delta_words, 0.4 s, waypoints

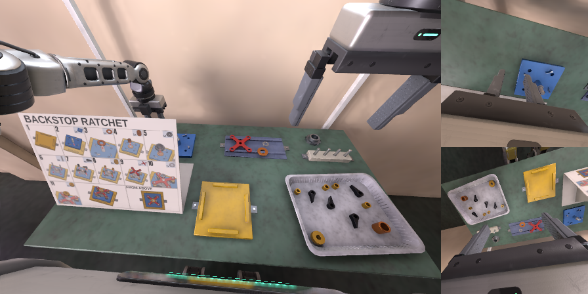R 174 140 174, 0 100 0, -100 0 7, 110. L -265 410 474, 0 100 0, 100 0 -7, 40. Base. Head 4 50. Camera 501, 0 77 64, 100 0 0

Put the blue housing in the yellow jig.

R right 0 L right 55 down 1 near 32 ccw 26 B500500500 E499500
